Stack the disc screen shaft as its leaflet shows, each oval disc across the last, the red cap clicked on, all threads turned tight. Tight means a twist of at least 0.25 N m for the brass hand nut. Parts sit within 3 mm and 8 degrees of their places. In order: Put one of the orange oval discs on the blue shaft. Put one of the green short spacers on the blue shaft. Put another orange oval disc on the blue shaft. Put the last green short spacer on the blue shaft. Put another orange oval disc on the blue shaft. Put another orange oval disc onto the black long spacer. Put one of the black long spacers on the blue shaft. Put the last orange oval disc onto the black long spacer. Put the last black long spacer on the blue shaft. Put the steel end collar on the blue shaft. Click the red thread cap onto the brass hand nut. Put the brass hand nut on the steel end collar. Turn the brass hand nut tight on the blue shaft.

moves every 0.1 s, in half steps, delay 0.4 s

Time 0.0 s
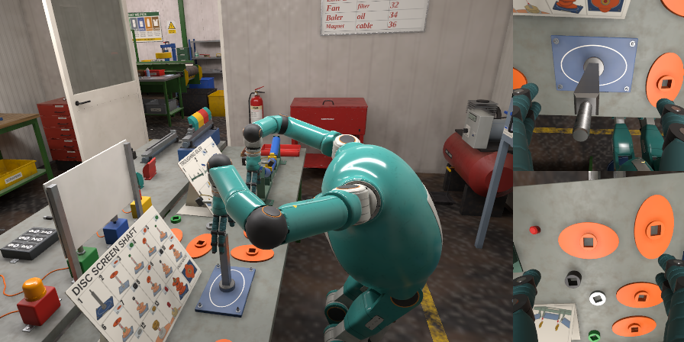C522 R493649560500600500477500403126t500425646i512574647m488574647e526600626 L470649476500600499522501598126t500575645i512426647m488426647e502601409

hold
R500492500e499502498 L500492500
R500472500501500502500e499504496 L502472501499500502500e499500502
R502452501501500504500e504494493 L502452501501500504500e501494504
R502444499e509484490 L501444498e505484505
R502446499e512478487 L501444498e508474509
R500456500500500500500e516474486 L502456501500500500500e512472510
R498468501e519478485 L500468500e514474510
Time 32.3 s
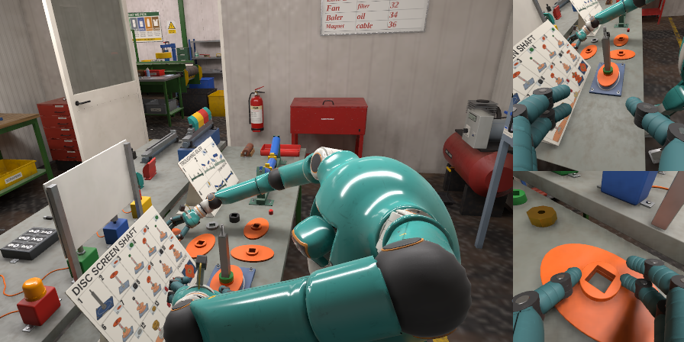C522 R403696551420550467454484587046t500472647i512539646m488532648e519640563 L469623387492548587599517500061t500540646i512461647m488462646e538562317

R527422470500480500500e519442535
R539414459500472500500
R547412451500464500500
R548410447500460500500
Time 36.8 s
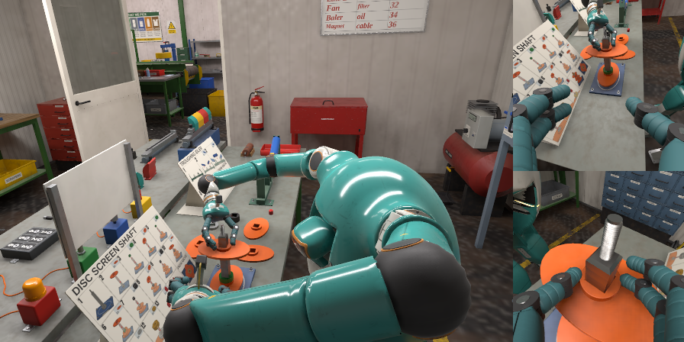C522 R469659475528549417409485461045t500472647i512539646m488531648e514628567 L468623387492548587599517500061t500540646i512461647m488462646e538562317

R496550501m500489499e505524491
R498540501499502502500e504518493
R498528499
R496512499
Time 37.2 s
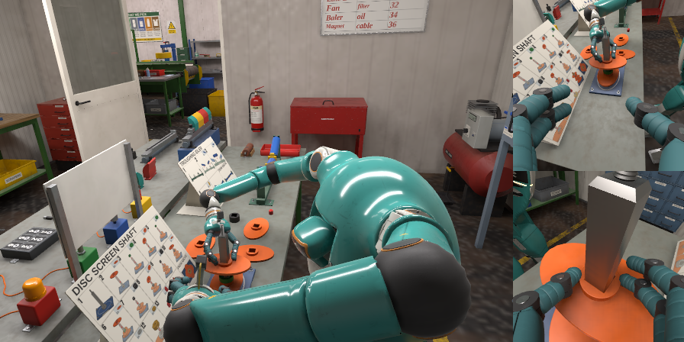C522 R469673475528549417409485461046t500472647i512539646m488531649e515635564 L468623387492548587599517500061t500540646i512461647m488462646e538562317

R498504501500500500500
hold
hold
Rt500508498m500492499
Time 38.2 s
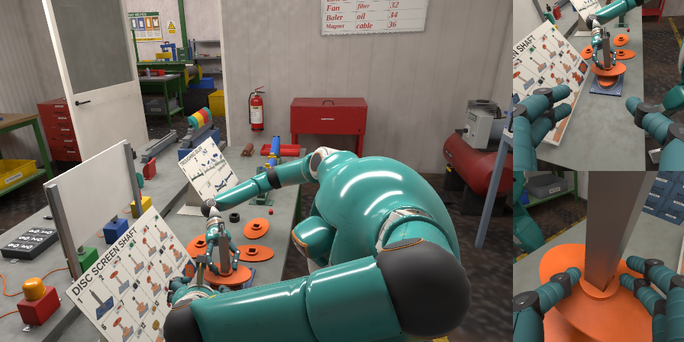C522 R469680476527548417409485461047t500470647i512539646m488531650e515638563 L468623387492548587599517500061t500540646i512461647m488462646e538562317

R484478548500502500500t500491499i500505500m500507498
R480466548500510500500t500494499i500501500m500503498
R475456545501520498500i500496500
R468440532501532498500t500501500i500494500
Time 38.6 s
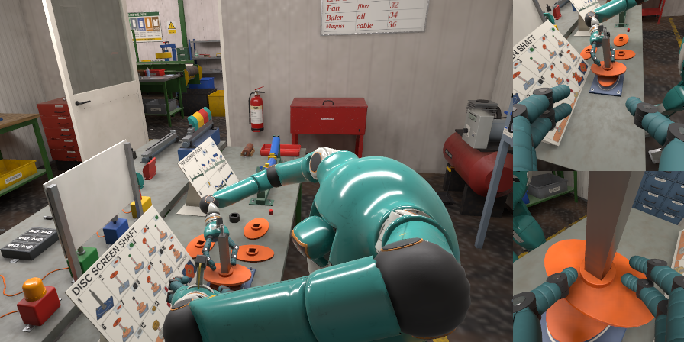C522 R466677482527549417409484461057t500466646i512544647m488536649e516636564 L468623387492548587599517500061t500540646i512461647m488462646e538562317

R462428523500542500500i500493500m500499500e533444536
R463424514500546500500
R464426511500548500500
R464428509501550498500
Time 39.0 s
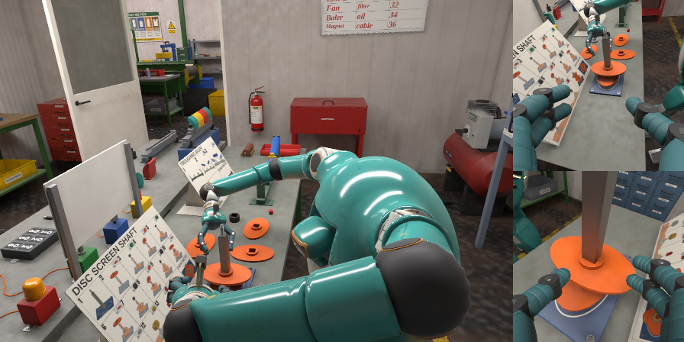C522 R460667491514549414404485476065t500460646i512544647m488539647e520629570 L468623387492548587599517500061t500540646i512461647m488462646e538562317

R464426509500550500500
R467428507500548500500
R465426507498548499500e517394507
R460422507500548500500
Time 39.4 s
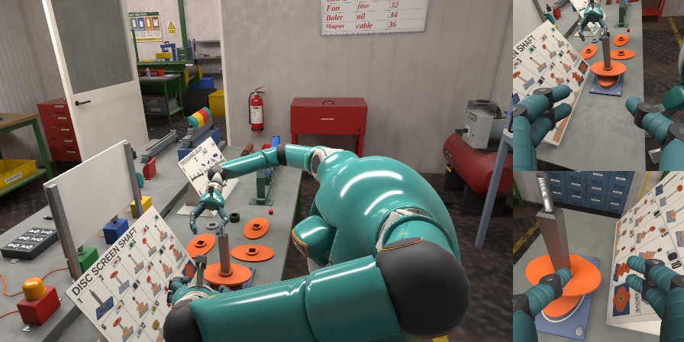C522 R451651494482550415402485512061t500461646i512539647m488539647e527614577 L468623387492548587599517500061t500540646i512461647m488462646e538562317

R459420507500544500500
R465432507500534500500
R475452507500522500500
R486476504498512499500
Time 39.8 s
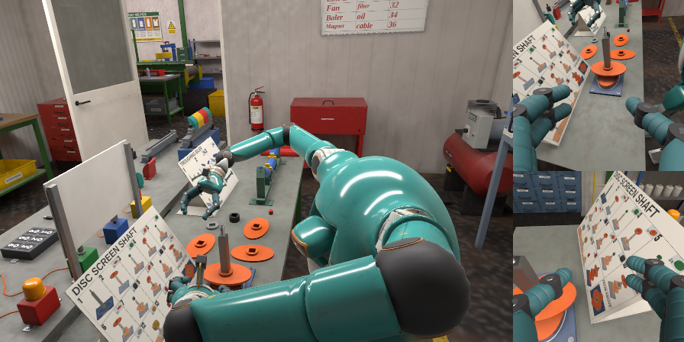C522 R442634496453550427413485546061t500461646i512539647m488539647e531592578 L468623387492548587599517500061t500540646i512461647m488462646e538562317

R496494501
hold
hold
hold
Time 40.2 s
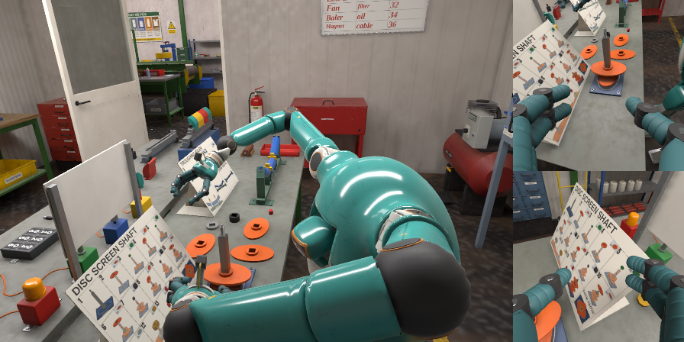C522 R436623498441550437422485561061t500461646i512539647m488539647e531582576 L468623387492548587599517500061t500540646i512461647m488462646e538562317

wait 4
B500498503
B500493510
B500487520
B501480531
B501474540
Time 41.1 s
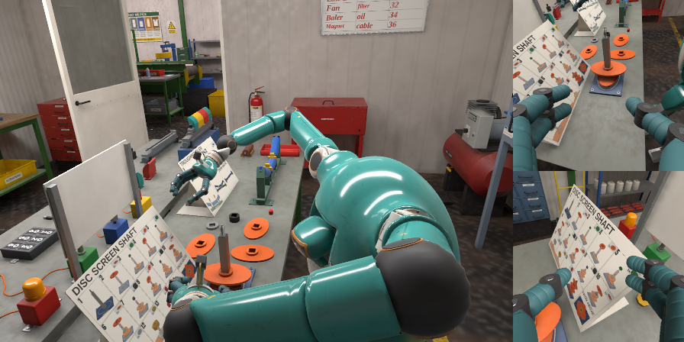C522 R436623497441550437422485561061t500461646i512539647m488539647e531582577 L469623387491548587599517501061t500540646i512461647m488462646e538562317

B502470546
B502467550
B502467551
B502468550
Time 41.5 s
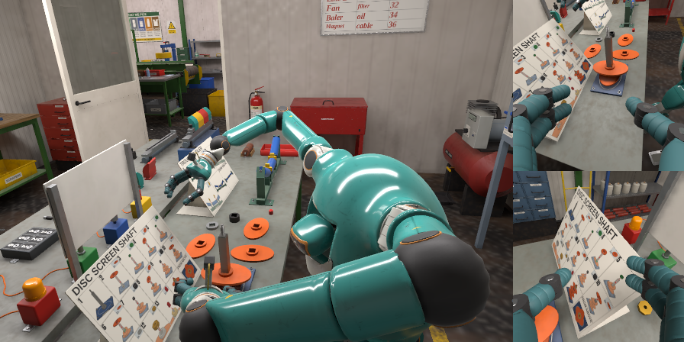C522 R430623493446550432417485554061t500461646i512539647m488539647e518582581 L472623386484548586598517509061t500540646i512461647m488462646e548562323

B502471545
R501500498 B501475539
B500480530
B500486521
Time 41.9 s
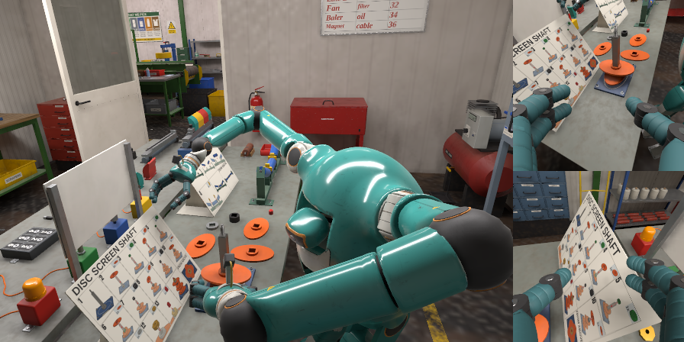C522 R420623486458550424410485541061t500461646i512539647m488539647e494582585 L479623387471548583596517524061t500540646i512461647m488462646e563562335

B500494510
hold
hold
hold
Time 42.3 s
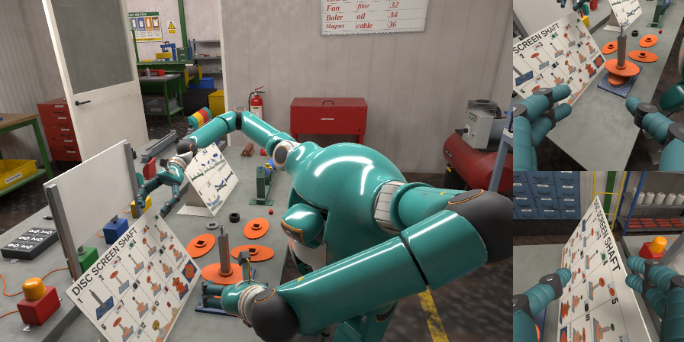C522 R415623481465550421406486532061t500461646i512539647m488539647e479582586 L483623387463548579593517533061t500540646i512461647m488462646e572562344

hold
R484500520
R468500539
R452500559
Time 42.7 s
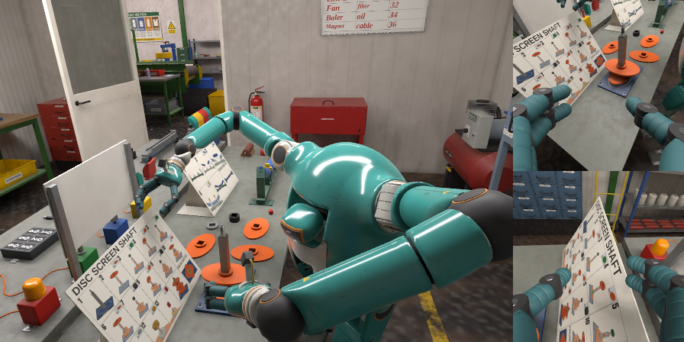C522 R415623479465550421406485532061t500461646i512539647m488539647e478582586 L483623386462548579593517534061t500540646i512461647m488462646e572562344

R439500576
R435504581
R440510579500502500500
R450518575500504500500e499542510
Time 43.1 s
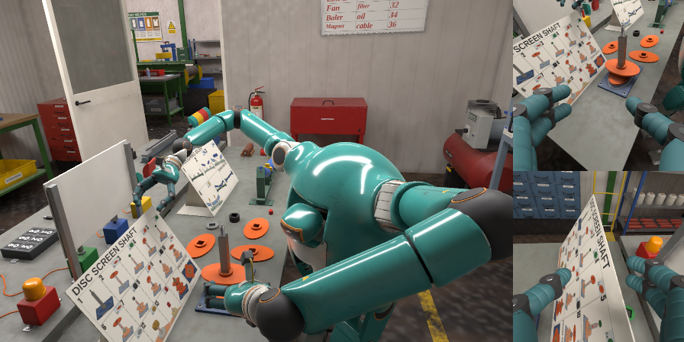C522 R410623486465550421406485532061t500461646i512539647m488539647e479581587 L483623387462548579593517534061t500540646i512461647m488462646e572562345

R456526573501506498500e501564517
R468538568501508498500e504568516
R478544562501506498500e506564516
R489552553501506498500e511556513
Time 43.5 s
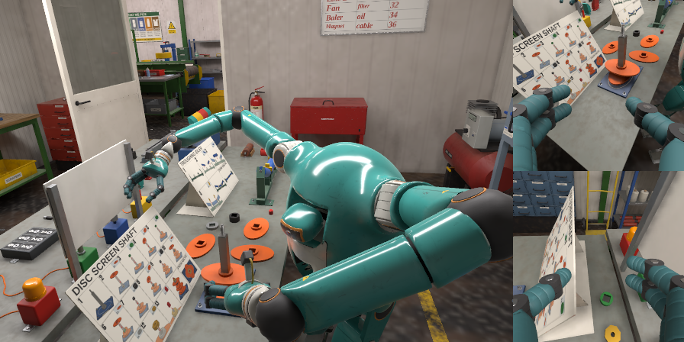C522 R396625505465550421407486533061t500461646i512539647m488539647e480585589 L483623387462548579593517534061t500540646i512461647m488462646e572562345

R499558541501506498500e515546513
R505558533500506500500e519536514
R510570524501504498500
R507572510
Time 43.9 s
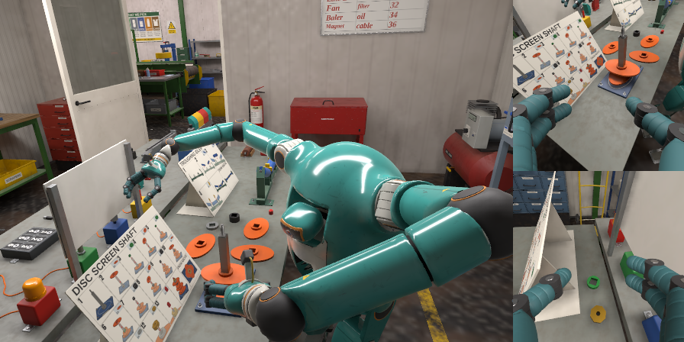C522 R391636519462551423408488537061t500461646i512539647m488539647e482599592 L483624387463548579593516534061t500540646i512461647m488462646e572562345

R501564498500502500500
R496568484
R490562470
R483556456499498502500
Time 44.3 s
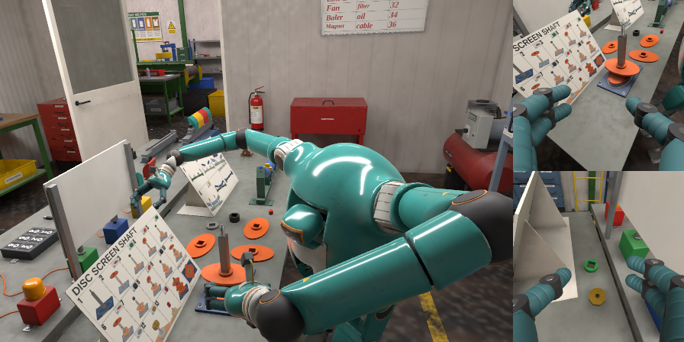C522 R392649524460551424409488540061t500461646i512539647m488539647e485608594 L483623387462548579593517534061t500540646i512461647m488462646e572563344

R478552444499496502500
R472550430501496502500
R468550416501494502500
R467548412499492502500
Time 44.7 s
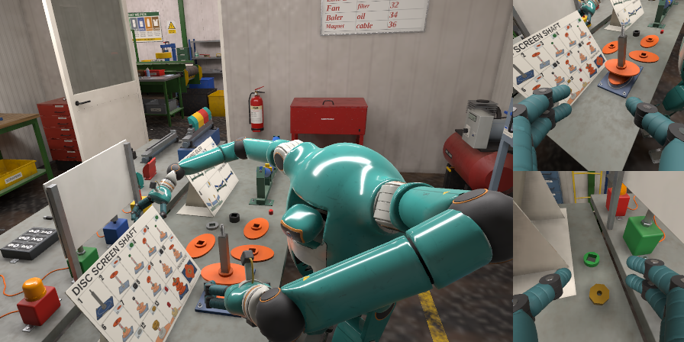C522 R390663518460551424409488539061t500461646i512539647m488539647e481619590 L483623387462548579593517534061t500540646i512461647m488462646e572563344

R468546416499494502500e456542429
R476546437499496502500e467534439
R485544458501496502500
R493550479
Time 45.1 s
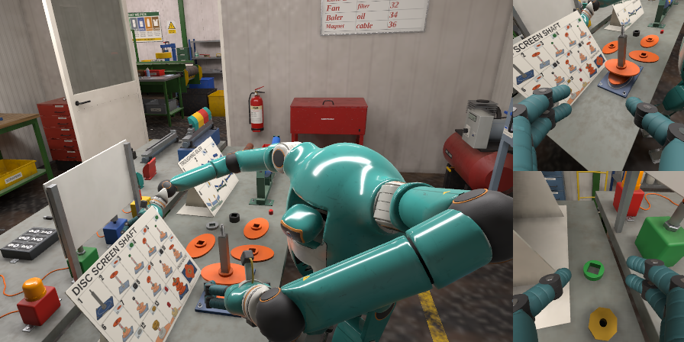C522 R384675501464550422407487534061t500461646i512539647m488539647e471631577 L483623387463548579593517534061t500540646i512461647m488462646e572563344

R496538493499500502500
R500524500
hold
hold
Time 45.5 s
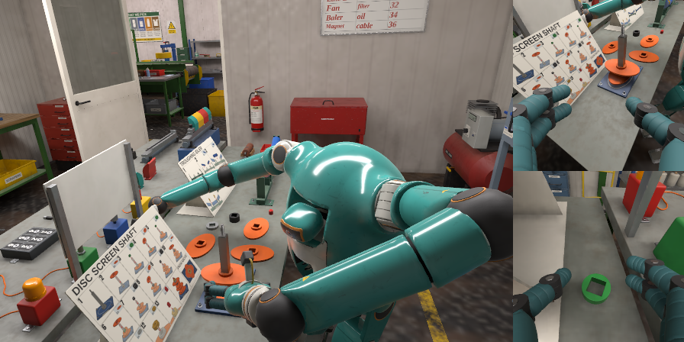C522 R380685490466550421406486531061t500461646i512539647m488539647e466638566 L483623387463548579593517534061t500540646i512461647m488462646e572562345

hold
R496514493
R491528487
R493536488501502498500
R494534490
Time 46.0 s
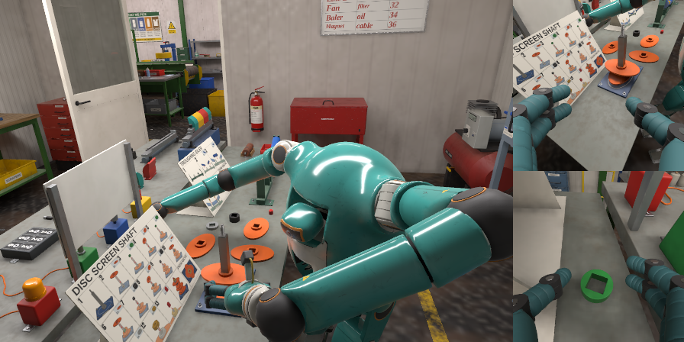C522 R380688490465550421406485532061t500461646i512539647m488539647e467640565 L483623387462548579593517534061t500540646i512461647m488462646e572562345

R497530495
R498524499
R500514500
hold
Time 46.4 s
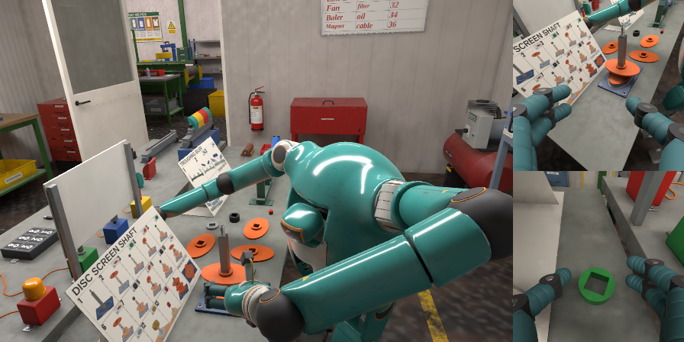C522 R379694488465550421406486532061t500461646i512539647m488539647e466644559 L483623387463548579593517534061t500540646i512461647m488462646e572562345

hold
Rt500511500m500491500
Rm500488500
hold
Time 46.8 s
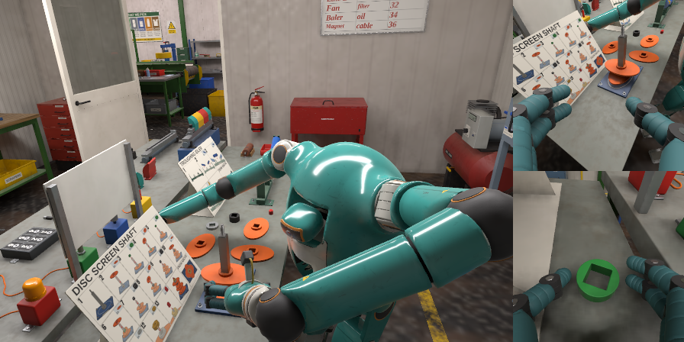C522 R378698487465550421406486532061t500461646i512539647m488539647e466646557 L483623387462548579593517534061t500540646i512461647m488462646e572562345

Rm500490500
Rt500503499m500489499
Rt500505499m500489499
Rt500507498
Rt500510497
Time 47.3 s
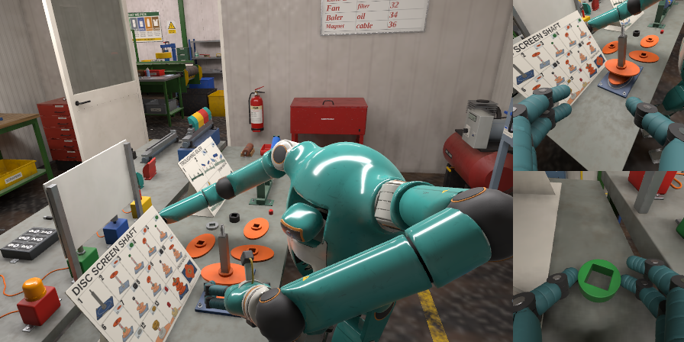C522 R378698488465550421406486532048t500469646i512539647m488530647e466645557 L483623387462548579593517534061t500540646i512461647m488462646e572562345

Rt500512496
Rt500514496
hold
R500500500
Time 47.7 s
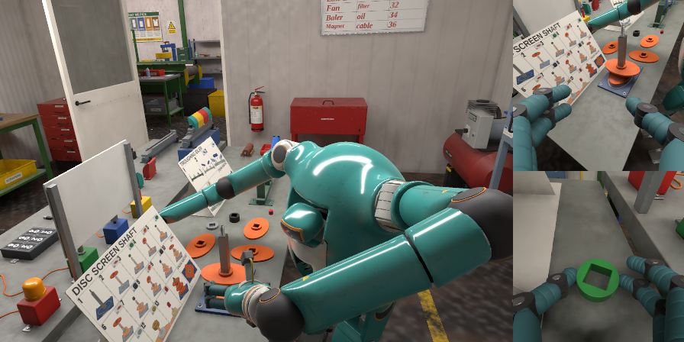C522 R378698488465550421406486532048t500469646i512539647m488528648e466645557 L483623387462548579593517534061t500540646i512461647m488462646e572562345

R500496500
R500478500
R500458500
R502442507
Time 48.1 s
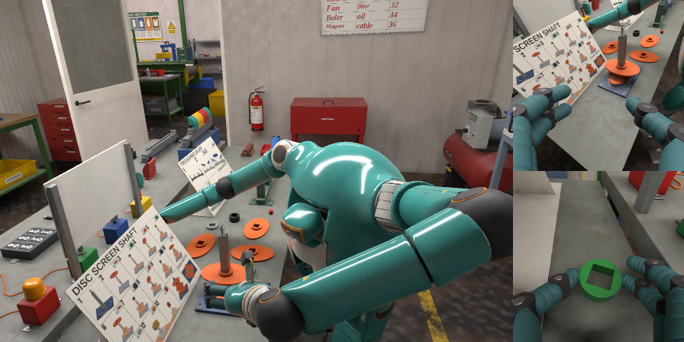C522 R379698488465550421406486532045t500473644i512539647m488531649e466645557 L483623387462548579593517534061t500540646i512461647m488462646e572562345

R505432512e499456541
R511414528e505444555
R517402542e513436564
R521396552e519432564
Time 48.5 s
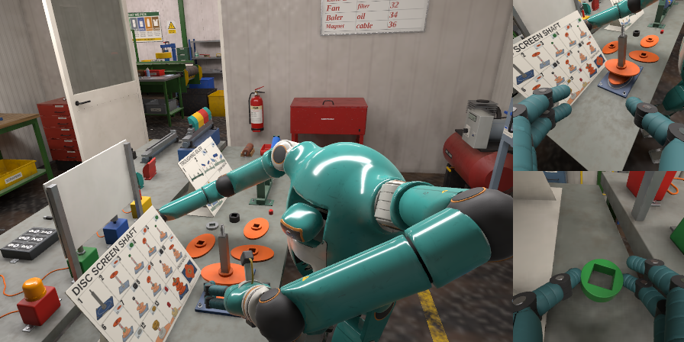C522 R379692488465550421406486532045t500473644i512539647m488532649e466641562 L483623387462548579593517534061t500540646i512461647m488462646e572562345

R523396552e523430558
R523396552500498500500e523430550
R521398552e525428544
R521398550500496500500e525430536
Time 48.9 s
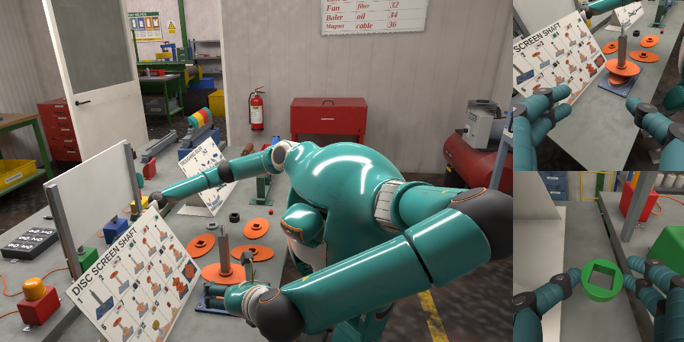C522 R381672495464550421407486533045t500473644i512539647m488532649e468627575 L483623387463548579593517534061t500540646i512461647m488462646e572562345

R523402542500492500500e523436527
R525406530499492502500e519442520
R529424516500492500500e517450515
R530430496498492499500e514452510
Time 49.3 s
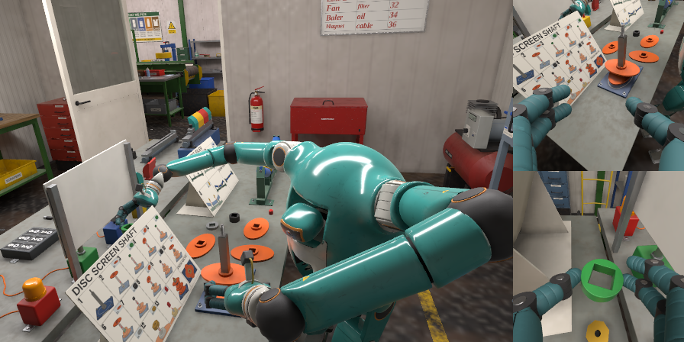C522 R386649507465551421407486532045t500474644i512539647m488532649e474611586 L483623387463548579593517534061t500540646i512461647m488462646e572562344

R533446478498492499500e510474507
R536456462499492502500e507488504
R538476448500492500500e497494497
R537486429500490500500
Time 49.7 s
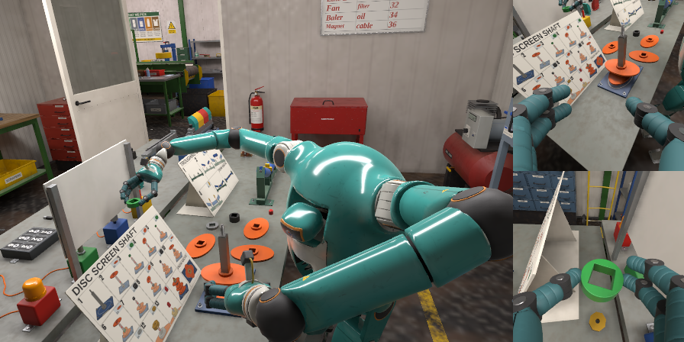C522 R392630512469550419405485527045t500474644i512539647m488532649e478599589 L483623387463548579593517534061t500540646i512461647m488462646e572562344

R539500413500490500500
R540510401500488500500
R542516396500488500500
R541518393500488500500
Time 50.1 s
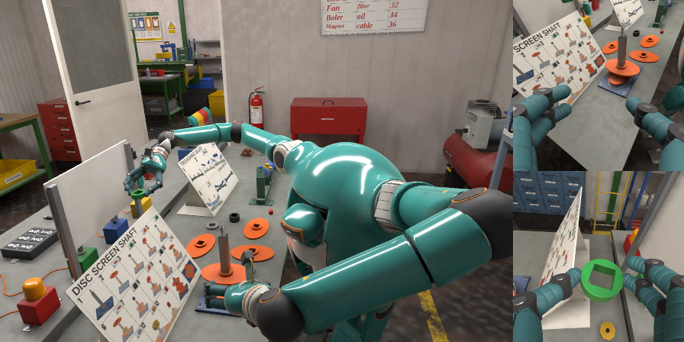C522 R400622502474550417403485521045t500474644i512539647m488532649e478597589 L483623387462548579593517534061t500540646i512461647m488462646e572562345

R543518394500488500500
R543518394499488502500
R541518393499488502500
R541518391500490500500
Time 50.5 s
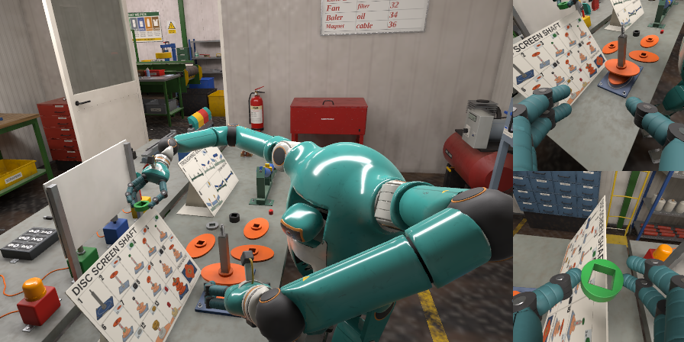C522 R409624480481550416402485513045t500474644i512539647m488532649e469602582 L483623387463548579593517534061t500540646i512461647m488462646e572562345

R541516391500492500500
R541512391500492500500
R541508391500492500500
R536500394499494502500
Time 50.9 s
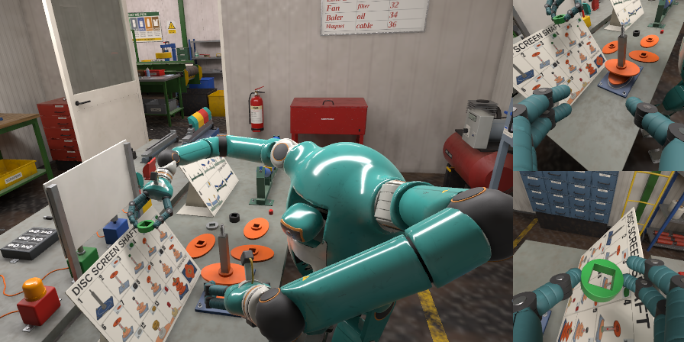C522 R418629456489550414401484504045t500474644i512539647m488532649e458609569 L483623387463548579593517534061t500540646i512461647m488462646e572562345

R533488399499494502500e467502412
R524472415500494500500
R512460435
R502454457500498500500
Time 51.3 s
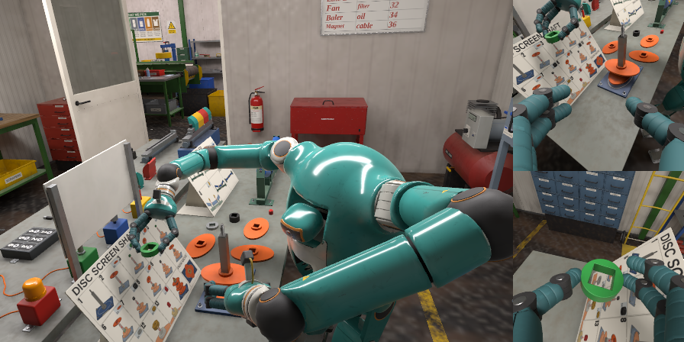C522 R428631432494550414401484497045t500474644i512539647m488532649e449614550 L483623387463548579593517534061t500540646i512461647m488462646e572562345

R496456476500498500500
R496472491
hold
hold
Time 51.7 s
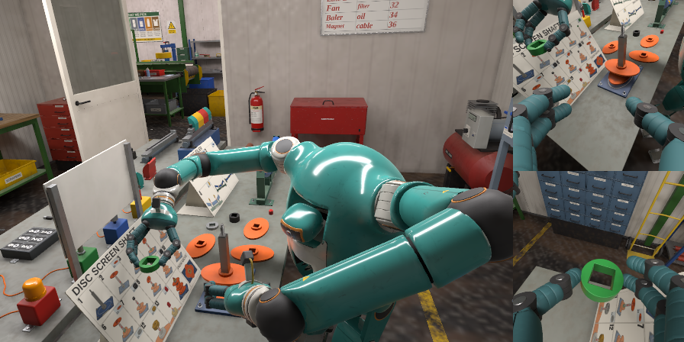C522 R432624414497550414401484494045t500474644i512539647m488532649e445611535 L483623387463548579593517534061t500540646i512461647m488462646e572562345

hold
B498498500
B493495500
B488490500
B483485500
